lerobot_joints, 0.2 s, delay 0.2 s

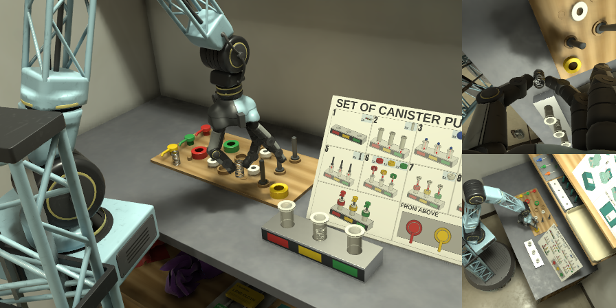R joints 31 12 7 135 -3 32 25, 457 -187 985, 1 -1 -100, 69 -73 2, 17, tips 0 -21 175, 30 102 174, 0 19 177, -30 100 175. Torso joints 503. Camera -602 -660 1637, 80 37 -48, 37 -92 -10
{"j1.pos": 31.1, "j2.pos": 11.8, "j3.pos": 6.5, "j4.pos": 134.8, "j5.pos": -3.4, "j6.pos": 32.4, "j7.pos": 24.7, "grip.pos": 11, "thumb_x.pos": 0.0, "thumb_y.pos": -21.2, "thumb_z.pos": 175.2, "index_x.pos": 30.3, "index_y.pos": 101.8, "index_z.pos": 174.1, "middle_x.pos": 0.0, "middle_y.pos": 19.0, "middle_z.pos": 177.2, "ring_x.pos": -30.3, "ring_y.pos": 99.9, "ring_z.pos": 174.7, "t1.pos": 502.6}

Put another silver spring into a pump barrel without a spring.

{"j1.pos": 39.2, "j2.pos": 10.1, "j3.pos": 0.9, "j4.pos": 135.4, "j5.pos": -1.9, "j6.pos": 33.2, "j7.pos": 17.9, "grip.pos": 2, "thumb_x.pos": 0.0, "thumb_y.pos": -11.1, "thumb_z.pos": 171.8, "index_x.pos": 30.3, "index_y.pos": 108.2, "index_z.pos": 169.4, "middle_x.pos": 0.0, "middle_y.pos": 3.6, "middle_z.pos": 171.0, "ring_x.pos": -30.3, "ring_y.pos": 99.6, "ring_z.pos": 174.8, "t1.pos": 502.7}
